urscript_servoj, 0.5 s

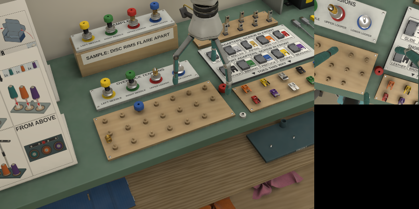R joints 43 133 -89 107 -63 48 -32, 119 -645 50, 0 0 -100, -100 8 0, 155, tips 0 -84 200, 72 42 200, -73 42 200. Torso joints 349. Base. Camera 368 112 732, -10 -71 -70, -97 22 -9
servoj([0.7489, 2.3212, -1.5520, 1.8612, -1.1028, 0.8342, -0.5588])
rq_move(30)
set_thumb([0.000, -0.084, 0.200])
set_index([0.072, 0.042, 0.200])
set_middle([-0.073, 0.042, 0.200])
set_torso([0.349])
set_base([0.000, 0.000, 0.0000])

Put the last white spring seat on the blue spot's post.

servoj([0.7726, 2.3720, -1.5843, 1.9603, -1.1590, 0.8061, -0.6656])
rq_move(93)
set_thumb([0.000, -0.060, 0.199])
set_index([0.052, 0.030, 0.199])
set_middle([-0.053, 0.031, 0.200])
set_base([0.000, 0.000, 0.0002])
